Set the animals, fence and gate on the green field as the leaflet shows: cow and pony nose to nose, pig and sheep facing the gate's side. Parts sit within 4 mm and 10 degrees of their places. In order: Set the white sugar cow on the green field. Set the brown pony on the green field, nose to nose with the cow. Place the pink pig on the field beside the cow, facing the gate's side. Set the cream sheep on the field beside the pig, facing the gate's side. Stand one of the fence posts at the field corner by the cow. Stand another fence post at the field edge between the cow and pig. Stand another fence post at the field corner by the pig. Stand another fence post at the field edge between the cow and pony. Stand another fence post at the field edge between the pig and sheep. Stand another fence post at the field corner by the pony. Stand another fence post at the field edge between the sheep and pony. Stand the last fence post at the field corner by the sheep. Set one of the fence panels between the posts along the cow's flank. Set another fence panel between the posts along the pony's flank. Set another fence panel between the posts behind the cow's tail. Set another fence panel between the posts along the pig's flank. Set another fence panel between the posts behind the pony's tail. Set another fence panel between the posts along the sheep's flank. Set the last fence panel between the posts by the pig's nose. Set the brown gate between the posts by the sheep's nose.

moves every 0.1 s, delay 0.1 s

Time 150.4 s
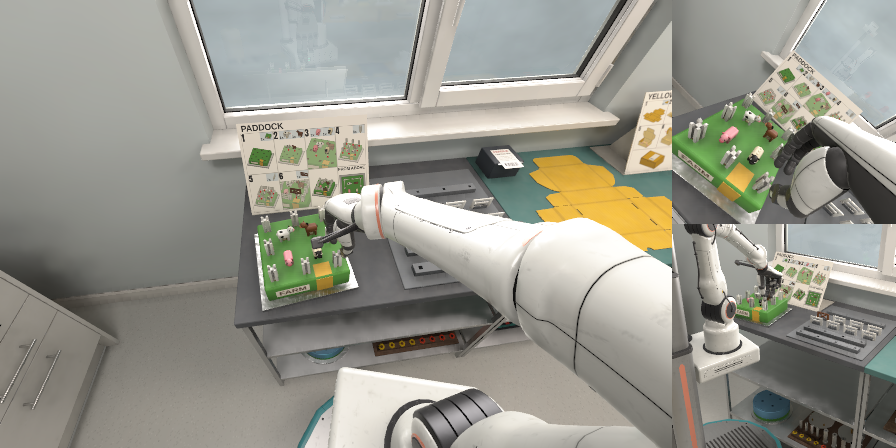C549 R505644357500600501467499594028t521541677i533591678m508591678r485559582l469559575e547530240

R539511529500504499500r501497505l501497505
R540513529500505499500r500498505l501499505
R540513529500505499500r500500503l500501504
R540513529501505499500r500500502l501500503
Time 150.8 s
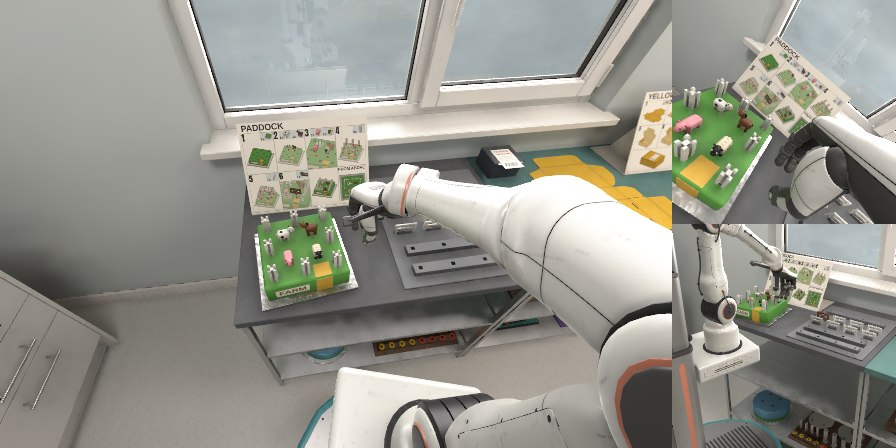C549 R520647369499600500472500596033t521540677i534594678m508594678r486556590l469556581e543529251

R540513528501505499500r500501502
R539514527501505499500r500501502
R538514528501505499500
R538514527501505499500r500501501
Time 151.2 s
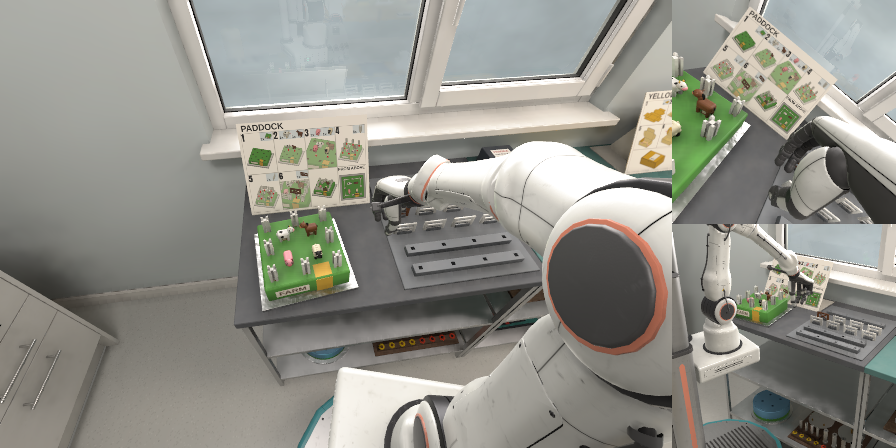C549 R539654383499600499479500598033t521539677i534594678m508594678r486557593l470556584e545531270

R536515526501504499500
R532517523501503499500
R522518516
R512516508501501499500
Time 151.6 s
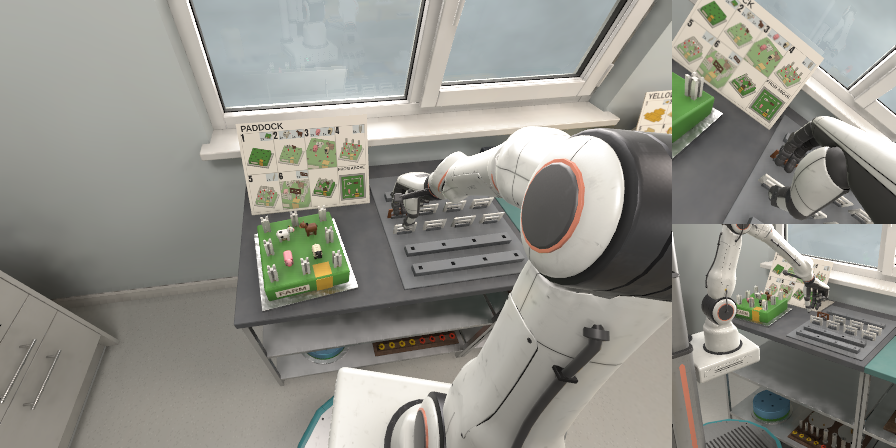C549 R554661394499600499484501599033t521539677i534594678m508594678r486557593l470556584e549535283

R505509502
hold
hold
hold
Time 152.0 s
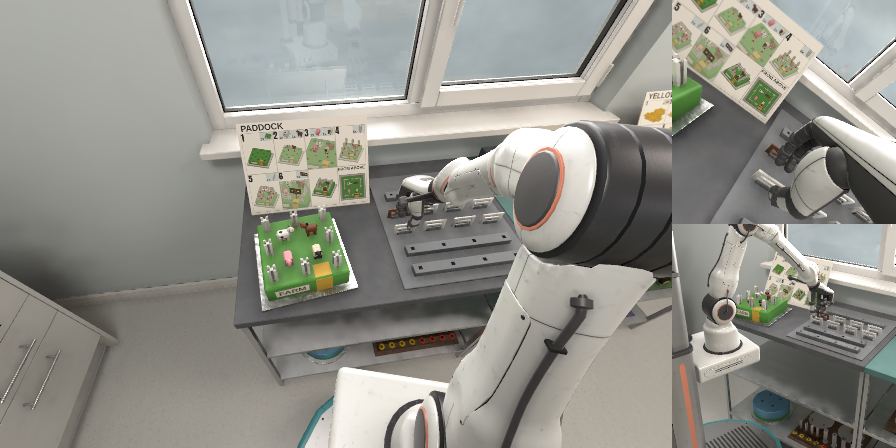C549 R556665395499600500485500599033t521539677i534594678m508594678r486557593l470556584e550536285

hold
hold
hold
R499499498
hold
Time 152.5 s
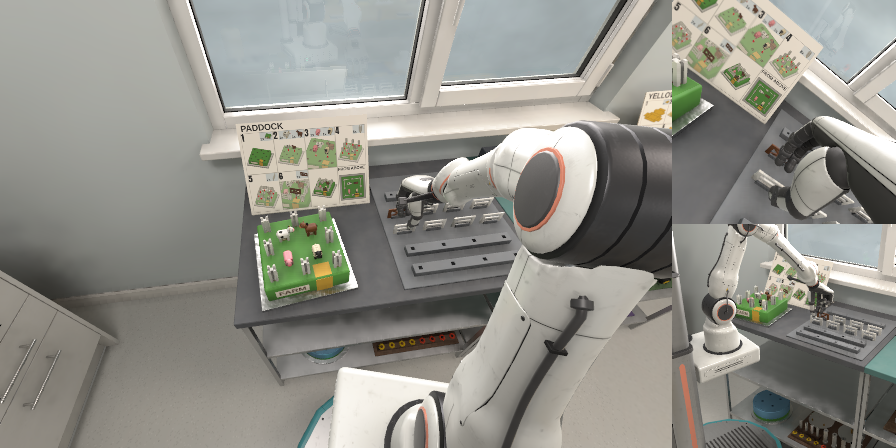C549 R556665395500600500485500599033t521539677i534594678m508594678r486557593l470556584e550536285

R500499499
hold
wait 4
R501507500t500506500i500494500m500495500
R501516500
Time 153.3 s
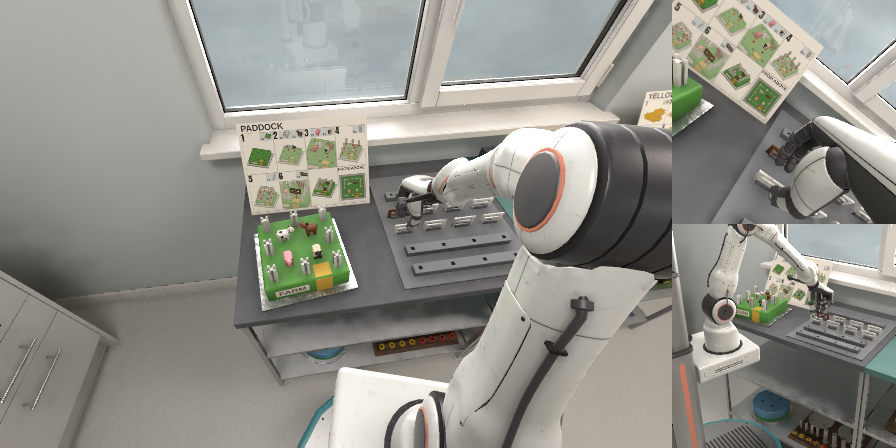C549 R556665396500600500485500599033t521540677i534594678m508594678r486557593l470556584e550536286

R500520500t500506500i500494500m500495500
R500516499t500506500i500494500m500494500
R500509499t500505500i500494500
Rt500505500i500494500m500494500
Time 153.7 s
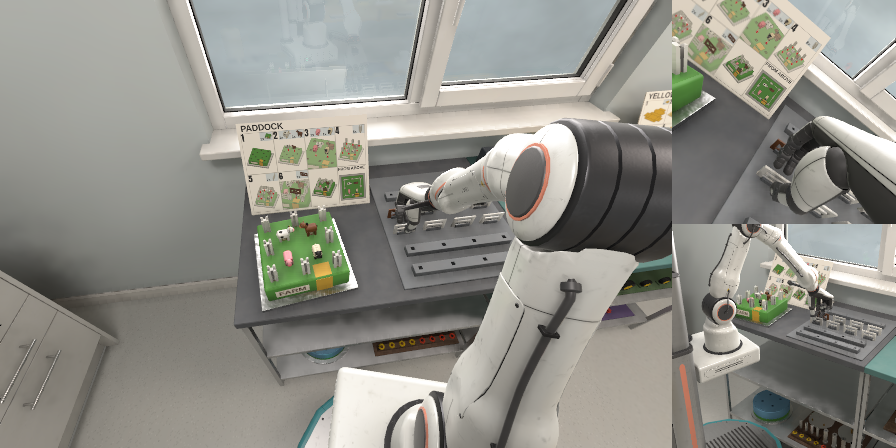C549 R556673396500600500485500599017t521548677i534585678m508586678r486557593l470556584e551538290

Rt500506500i500494500m501494500
Rt500506500i500494500m501494500
Rt500506500i500493500m500494500
Rt500506499i500494499m500494499
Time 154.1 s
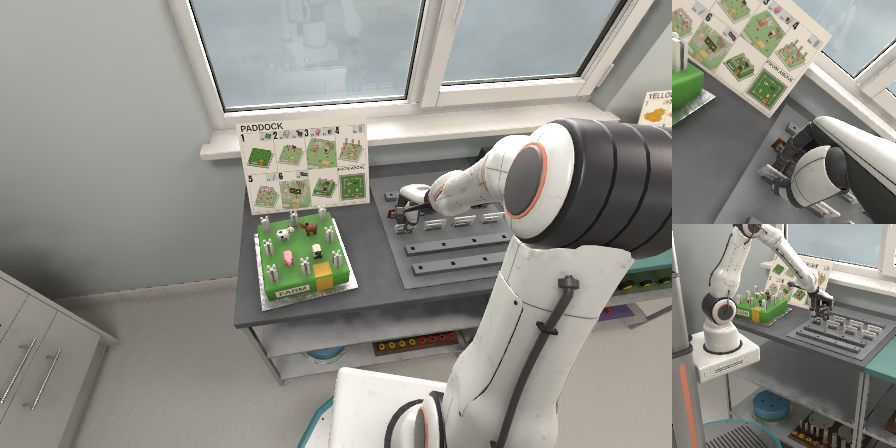C549 R556673396500600500485500599003t521555677i534578679m509579678r486557593l470556584e551538290

Rt500503499i500498499m500498499
Rt501507497i499497498m500498498r500500498l500500498
R501498499t501511496i498496498m499497498r500500496l500500496
R501491499m499496498r500500496l501500496
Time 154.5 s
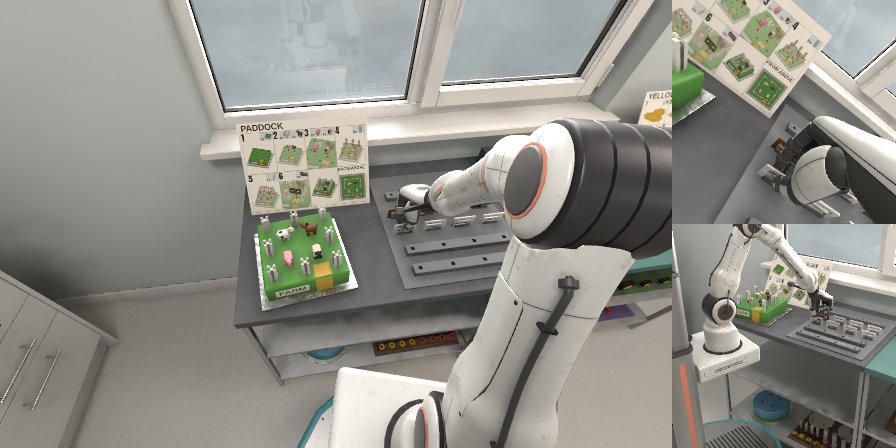C549 R556673396500600500485500599000t521556677i534576678m509577678r486557593l470556584e551538290

R500482499i499495498r500500496l501501496
R498472499r500500496l501501496
R496464499r500500496
R486460498500499499500m500495498r499501496l500501497
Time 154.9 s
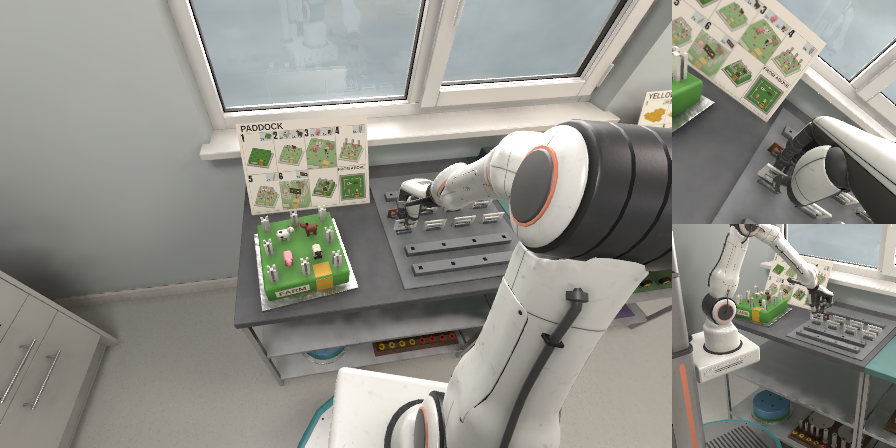C549 R555664396500600500485500599000t521557676i534576678m509577678r486557587l470557578e549535283

R475461496r499501496l500501497
R463468495500499499500
R455478495500498498500r500501497l500501497
R450486494500498498500
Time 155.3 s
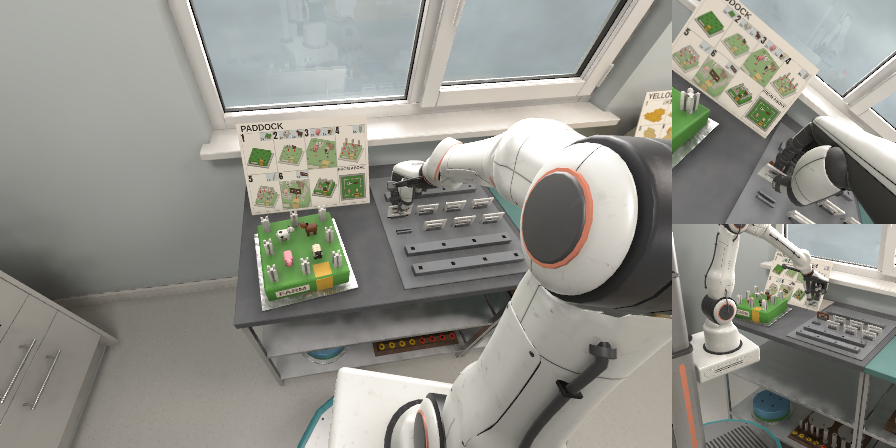C549 R545650395501600501484499599000t521557676i534576678m509577678r486558583l470558575e545532275

R449490494501498498500
R449491494501498499500r500502498l500501499
R449491494501498499500
R449490494501498499500
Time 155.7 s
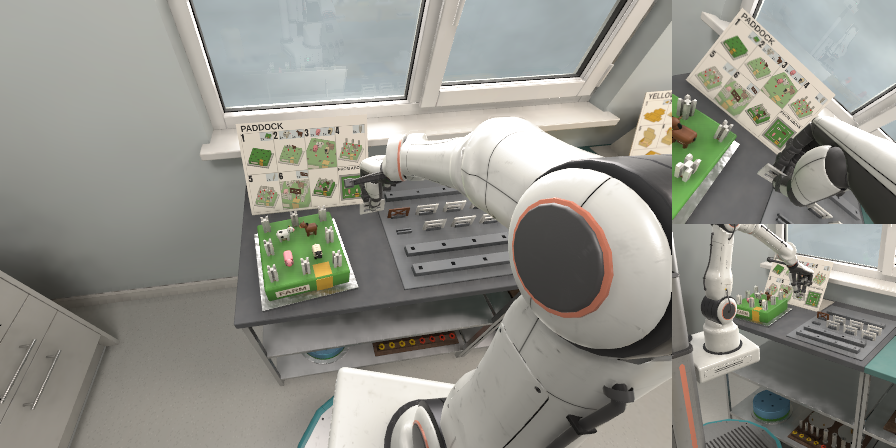C549 R524645393505600502481499598000t521557676i534576678m509577678r486559581l469559573e541531270

R450491493501498499500r499502499
R449492493501498499500
R449492494501498499500
R450491494501498499500
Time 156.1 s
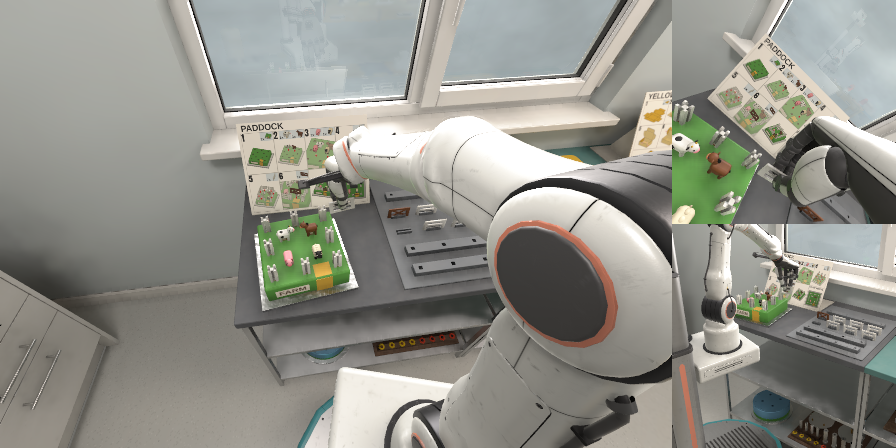C549 R499641390509599505478498598000t521557676i534576678m509577678r486561579l469560572e536531269

R450491493501497499500
R450492493501497499500
R451492493501498499500
R453495494
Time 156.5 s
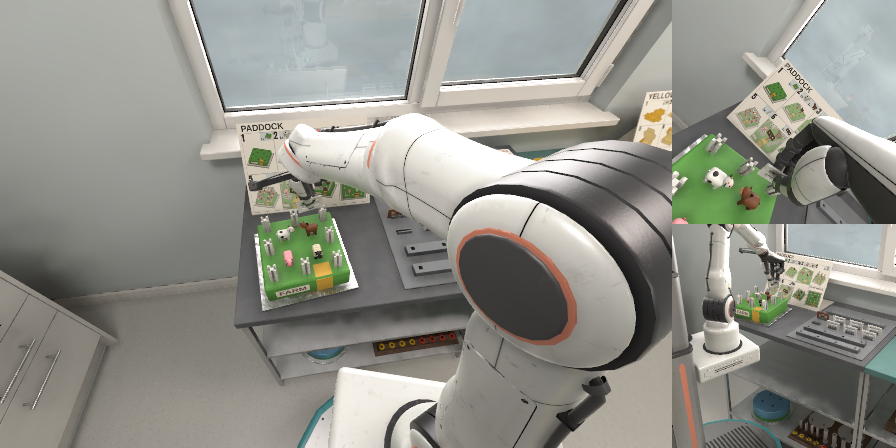C549 R476638388512599507475497597000t521557676i534576678m509577678r485561579l469560572e530533272

R456498494500499500500
R468505496
R482509497
R493507498
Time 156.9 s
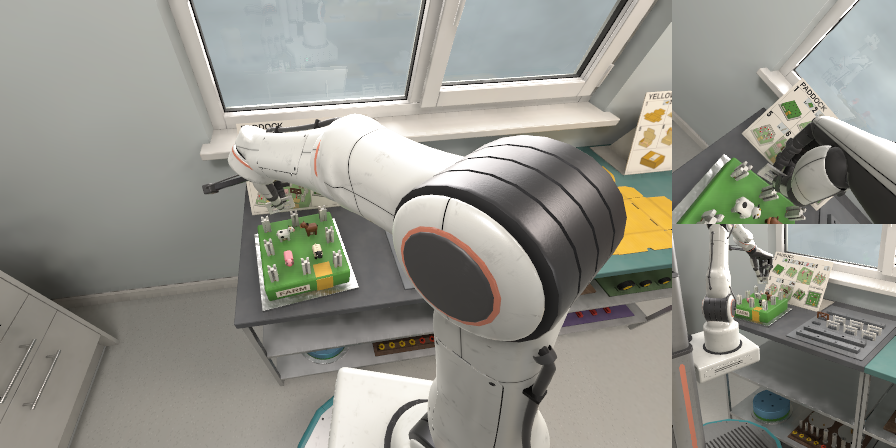C549 R460638386513599507474497597000t521557676i534576678m509577678r485561579l469560572e524535277

R499501499501499501500
hold
R501499499500500501500
R501499499
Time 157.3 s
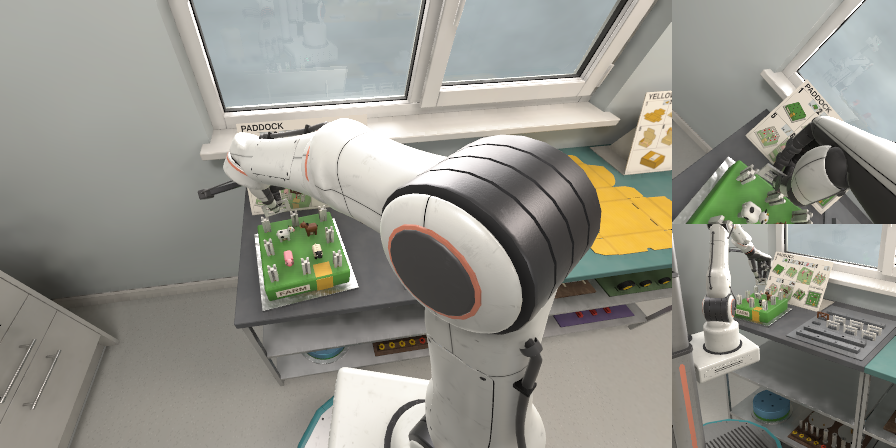C549 R458640386513599508473496596000t521557676i534576678m509577678r485561579l469560572e524535277

hold
hold
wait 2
R502499499
hold
